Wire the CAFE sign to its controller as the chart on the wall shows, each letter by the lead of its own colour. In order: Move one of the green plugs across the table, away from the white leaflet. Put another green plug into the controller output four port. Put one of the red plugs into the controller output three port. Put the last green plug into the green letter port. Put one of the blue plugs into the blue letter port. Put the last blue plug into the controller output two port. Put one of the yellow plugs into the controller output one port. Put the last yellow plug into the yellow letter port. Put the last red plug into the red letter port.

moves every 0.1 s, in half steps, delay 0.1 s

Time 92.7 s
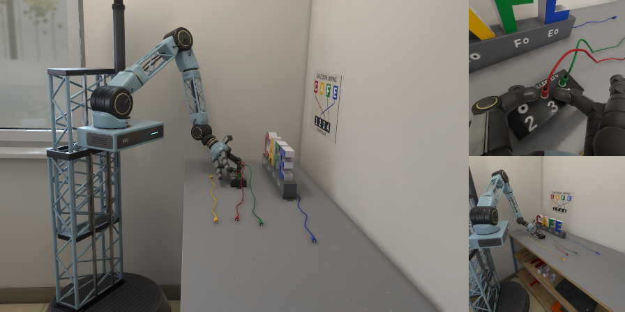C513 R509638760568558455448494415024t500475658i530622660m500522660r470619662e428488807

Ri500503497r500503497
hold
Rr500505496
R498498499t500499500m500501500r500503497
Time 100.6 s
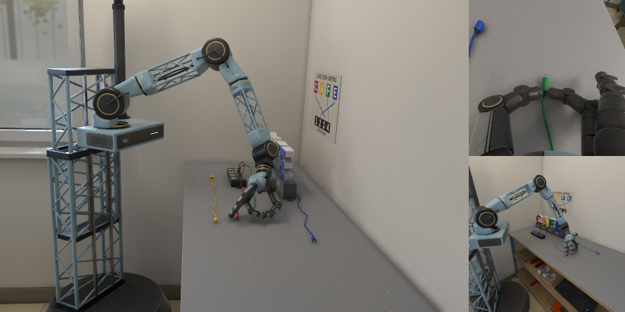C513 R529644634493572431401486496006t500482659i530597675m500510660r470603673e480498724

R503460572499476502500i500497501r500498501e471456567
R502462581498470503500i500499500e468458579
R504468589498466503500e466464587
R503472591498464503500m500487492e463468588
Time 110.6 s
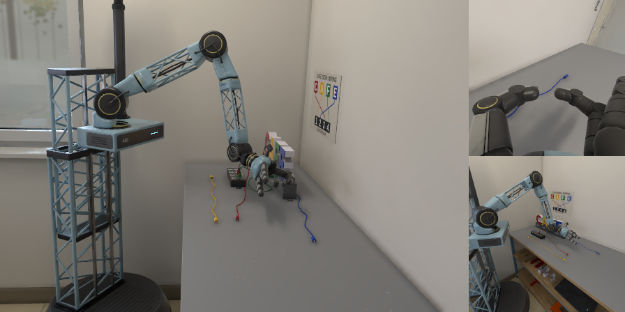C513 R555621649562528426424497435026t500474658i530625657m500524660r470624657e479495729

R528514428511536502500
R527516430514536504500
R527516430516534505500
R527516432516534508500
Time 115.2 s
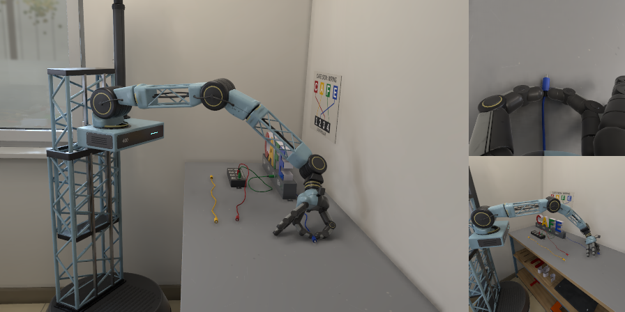C513 R573651599493571430401487496006t500482658i530621660m500511661r470622660e485538677

Rt500517490i500492506m500474482r500492506
Ri500492506r500492506
Ri500492506
Ri500492505r500492506
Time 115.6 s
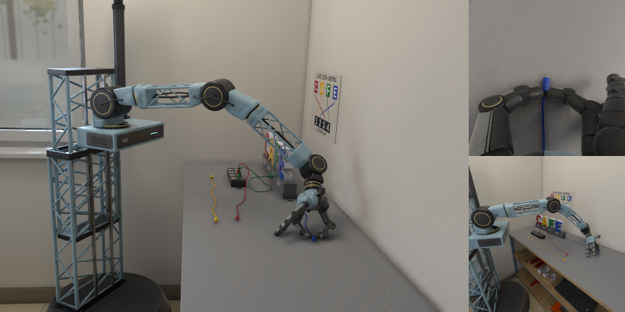C513 R573650599493571430401486496006t500482658i530612667m500511661r470619662e485538677

Ri500492505
hold
R500502500i500493504m500474481r500492506
R500498500
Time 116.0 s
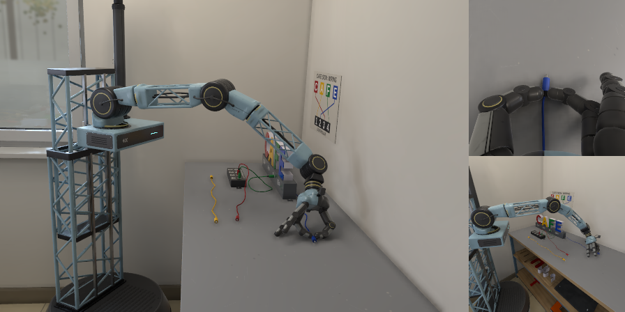C513 R573650599492571430401486497006t500482658i530604672m500511661r470617663e485538677

R501490498
R499484497i500497501r500492506
R497476493r500492505e496474502
R492468486t500515491i500497501m500475483r500492505e492468498
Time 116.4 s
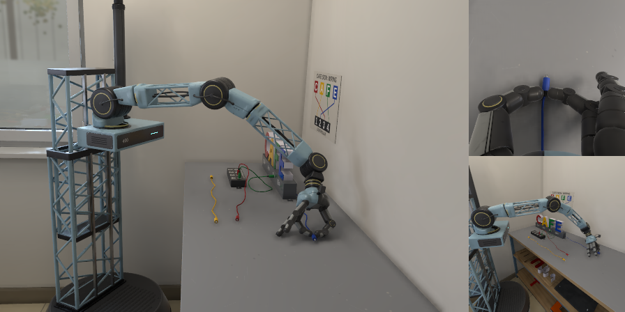C513 R572648599493571430401487496006t500482658i530598675m500511661r470609669e485535677

R487464468500498500500t500512493i500495502m500480487r500492505e487464490
R477464449500496500500t500509495i500493503m500486491r500492505
R467470428500494500500t500508495i500495502m500487492r500495503
R461476418502494501500i500499500r500499500
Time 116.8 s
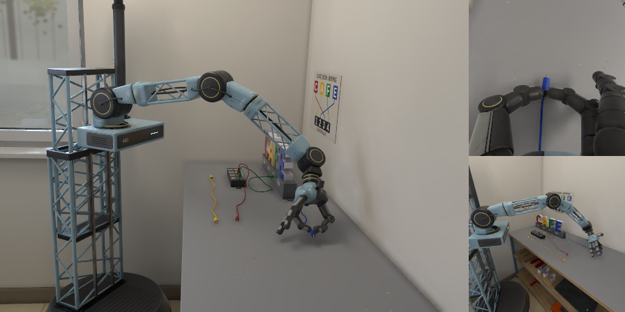C513 R568641589495571430401487494006t500482659i530592677m500511661r470600675e481528673

R456484407502494501500
R458488404500492500500i500502499r500500499
R454492402500492500500r500498501
R454496402500492500500t500509494m500486491r500496502e472494450
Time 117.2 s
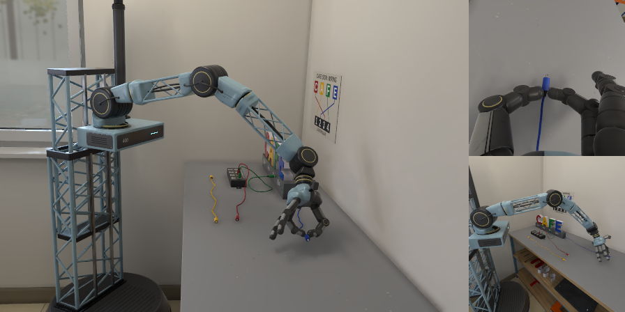C513 R559638570498571430402486489006t500482659i530593677m500511661r470600674e475524662

R454500402500492500500t500511493i500501500m500483489r500496502e474500451
R456504403500492500500t500513492m500481487e472506450
R457506406500494500500t500514491m500478485
R457510408500494500500t500513492m500481487r500498500
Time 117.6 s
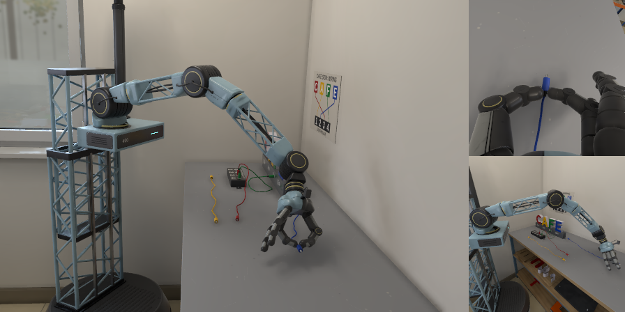C513 R550638550501572430402486484006t500482658i530594676m500511661r470596676e469525651

R462512420500494500500t500514491m500478485
R469508432t500513492i500499500m500481487
R477504446500498500500t500512493m500482488r500499501
R481504458t500509495i500498501m500487492r500498501
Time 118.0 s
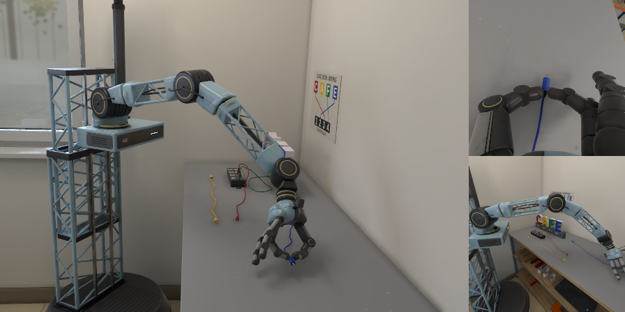C513 R544640535503572431403485481006t500482659i530593677m500511661r470594676e464529642

R487502476r500499501
Ri500501500
Rr500501500
hold
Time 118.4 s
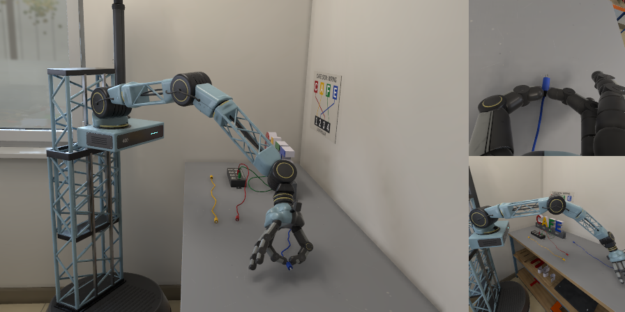C513 R542641532503572431403485481006t500482659i530594677m500511661r470593677e462530641

hold
R496488502
R490474508500498500500
R485462524499496502500
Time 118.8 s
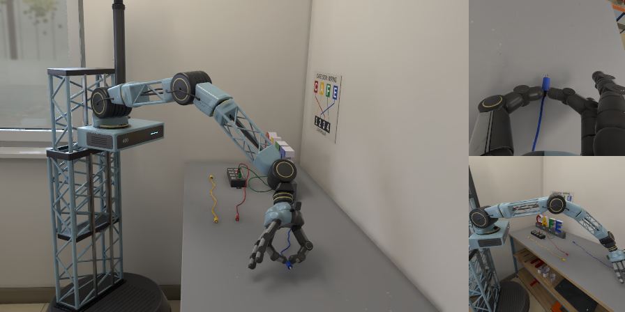C513 R541638532503572430403485480006t500482659i530594677m500511661r470594677e462527641

R483462543499494502500e501426533
R486466569499488502500m500486491e505412550
R490472590501482503500e505408561
R489478606501476503500m500487492
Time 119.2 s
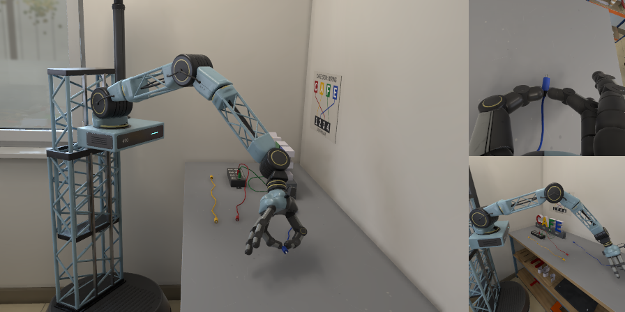C513 R538632545509571430405484472006t500482659i530594677m500511661r470594677e462509651

R492486617500474504500t500510494m500485491
R494492625500472504500
R497496624500470504500
R496498615501472503500t500512493m500482489
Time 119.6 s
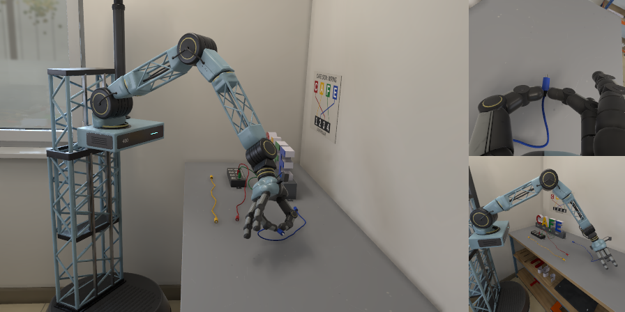C513 R537629570521571433413482453006t500482659i530594677m500511661r470594677e466494669

R495502605501476503500t500514492m500480487
R496502603499476502500t500515491m500477485r500500499
R497502608498474503500t500517489m500475482
R496502617498472503500m500474482
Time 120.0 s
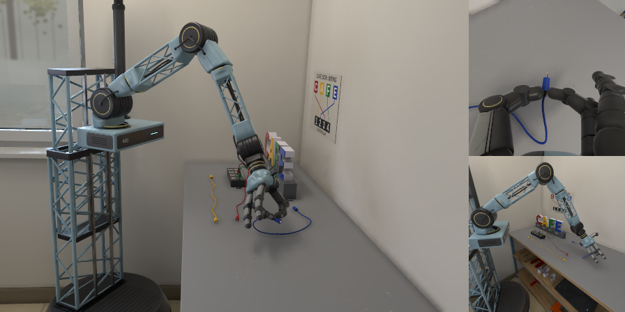C513 R537629592532571437424480439006t500482659i530594677m500511661r470593676e463485678

R499504621499470502500r500501500
R500504622499470502500
R500506622499470502500
R501506625499470502500
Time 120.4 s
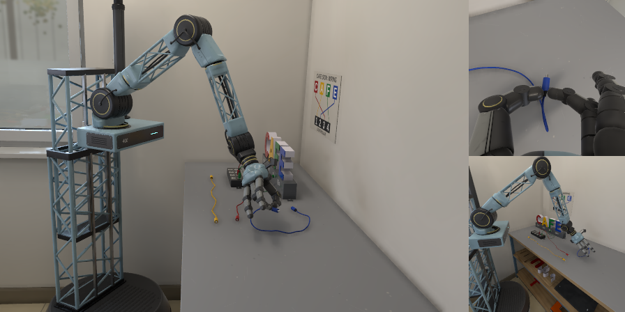C513 R537630618544570444439478424006t500482659i530594677m500511661r470595676e459478679

R499508624499470502500
R500506622499470502500
R500506622499470502500
R501508625499470502500
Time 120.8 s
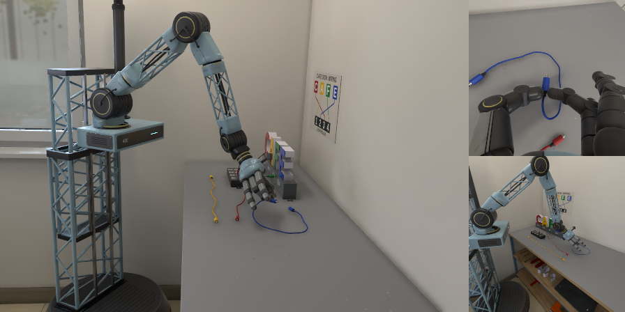C513 R537631644554570453456476413006t500482659i530594677m500511661r470595676e458475683

R501508625499470502500
R500508622499470502500
R500508622499468502500
R502508623497468501500
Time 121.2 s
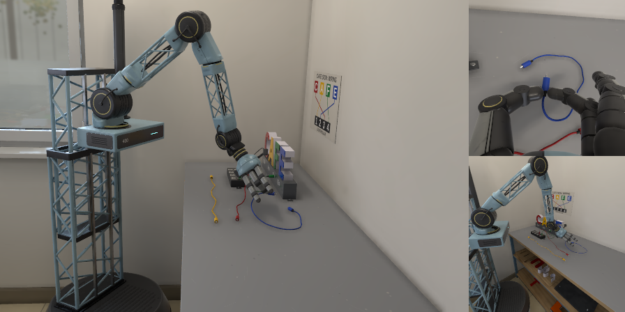C513 R538633670562570465477474406006t500482659i530594677m500511661r470595676e459474688

R502508623497470501500
R504512624499470502500
R503512621500470500500
R503512614500472500500
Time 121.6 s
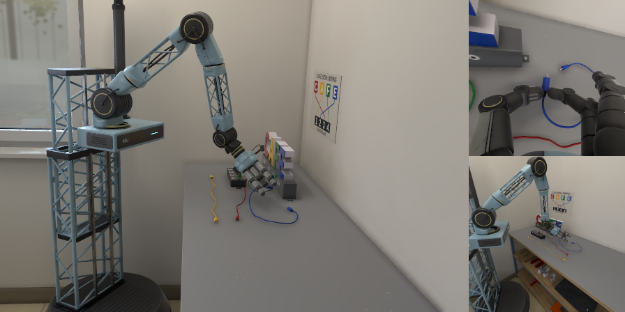C513 R539635696568570477497472404006t500482659i530594677m500511661r470595676e462476696

R504512605498474499500
R507514593498480499500
R509514578500484500500
R510514560500490500500m500476483
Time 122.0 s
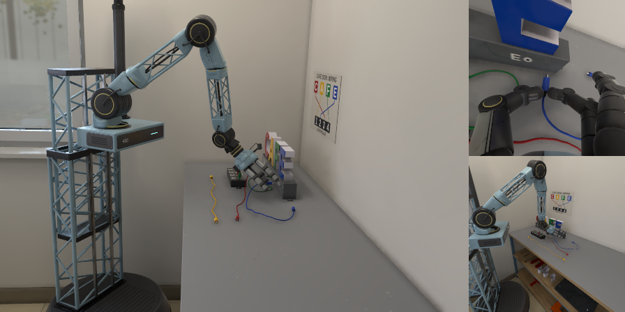C513 R540638716570570487512471405006t500482659i530594677m500511661r470594676e466479703

R511516540500494500500t500513491i500498501m500481487r500497501
R510516525t500510494i500496501m500486492r500495502
Rt500509494i500498500m500487492r500498501
Ri500501499r500501500
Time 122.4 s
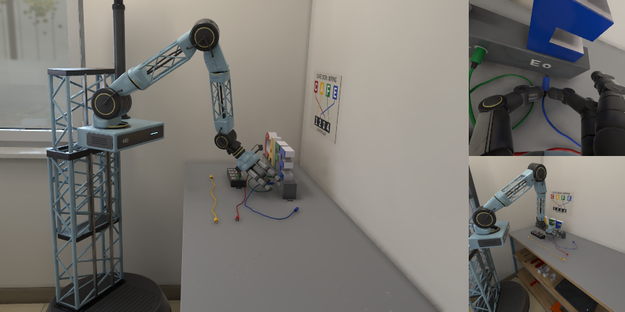C513 R542641722571570489514470406006t500482659i530591678m500511661r470591678e469482706

R498500499
hold
R500500500
Ri500502500r500501499
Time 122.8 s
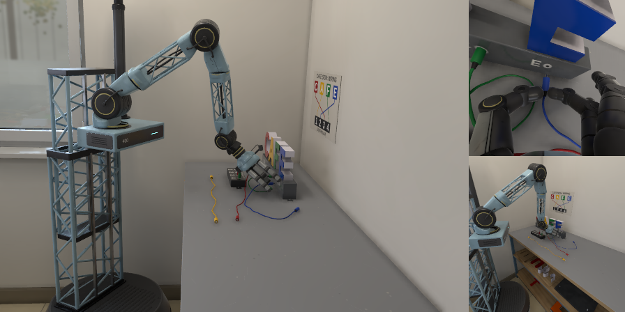C513 R542641722571570489514471405006t500482659i530593677m500511661r470593677e469482706

hold
hold
R507500500
R515500502
R518500502
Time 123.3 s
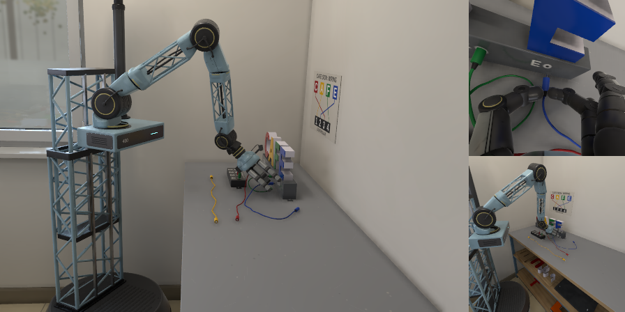C513 R542641722571570489514471405006t500482659i530595677m500511661r470594676e469482706

R515500502502500501500
R512500500
R509500501
R509500501
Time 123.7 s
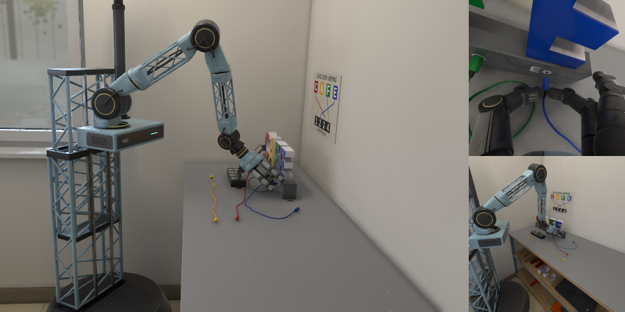C513 R546641722570570489514471405006t500482659i530595677m500511661r470594676e470482706

R506498501
R507500500
R509500501t500510494m500485491
R511500502t500512493m500482489
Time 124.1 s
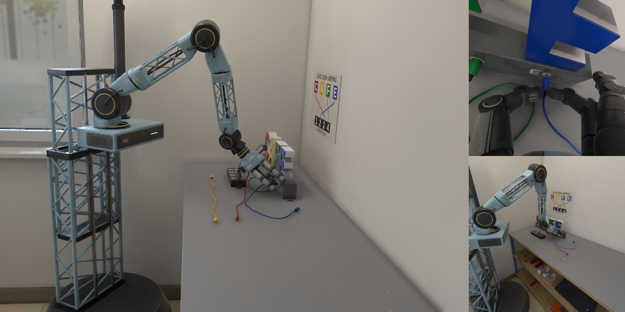C513 R547641722570570489514471405006t500482658i530595677m500511661r470594676e470483706

R513498501t500513492m500480487
R513500501t500515490m500477485
R515500502t500517489m500475483
R517500503m500474482
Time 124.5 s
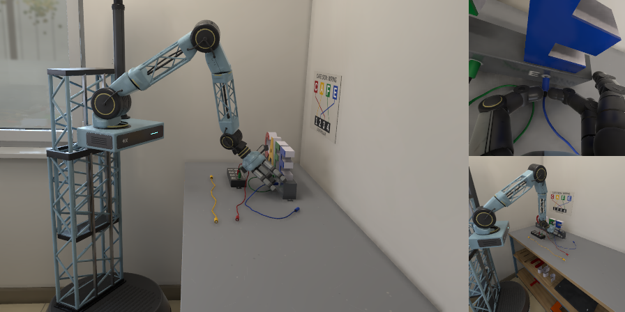C513 R548641722570570489514472405006t500482658i530595677m500511661r470594676e470483706

R520498503
hold
R513500501
hold
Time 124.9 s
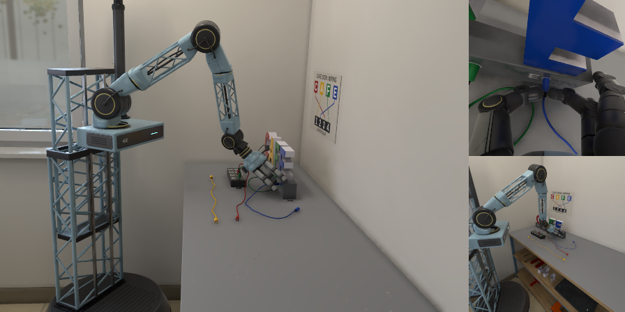C513 R549641723570570489514472405006t500482659i530595677m500511661r470594676e470483706

hold
R504500500
R500500500t500513492m500480488
R497500501t500505497m500493496
Rt500499500m500499500
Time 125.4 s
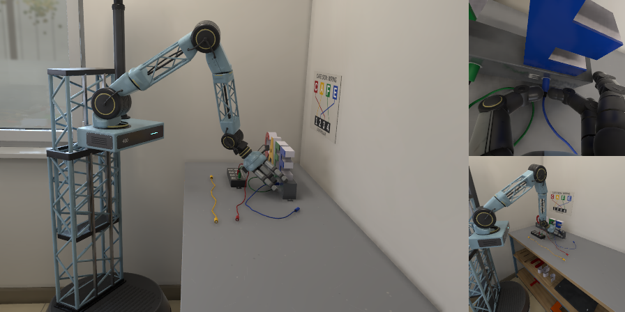C513 R549641723571570489514471405006t500482659i530595677m500511661r470594676e470483706

Rm500501500
Rt500498500
Rm500502500
Rt500496500m500504500
Rt500494500i500511494m500509500r500511494
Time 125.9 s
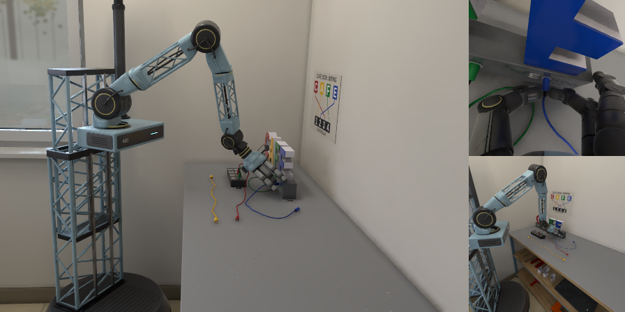C513 R549641723570570489514471405009t500480659i530595677m500512661r470594676e470483706

Rt500493499i500517491m500510499r500520489
Rt500496499i500522486r500520489
Rt500499500i500516489r500515491
Rt500501500i500512491r500512491
